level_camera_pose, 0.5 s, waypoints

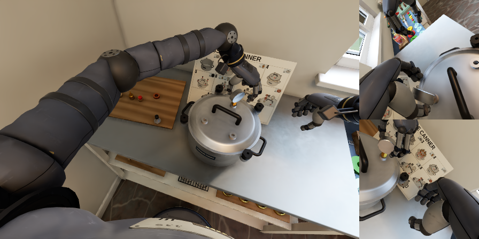R 381 452 293, 0 100 0, -7 0 100, 34, tips 16 22 124, 21 71 125, 4 72 125, -13 72 121, -28 74 109. L 221 475 417, 0 100 1, -94 0 33, 55, tips 12 -10 124, 24 -80 125, 6 -81 125, -10 -40 66, -21 -39 60. Base. Head 12 57. Camera 729, 0 84 55, 100 0 0
R595613323500600500493500600034t500500500i500500500m500500500r500500500l500500500 L555619354500600501406500533055t500500500i500500500m500500500r500500500l500500500 B500500500 E500500

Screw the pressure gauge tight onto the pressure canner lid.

Ri500501500 L554618357500600500409500541052t505497500i501500500m499500500r500500499
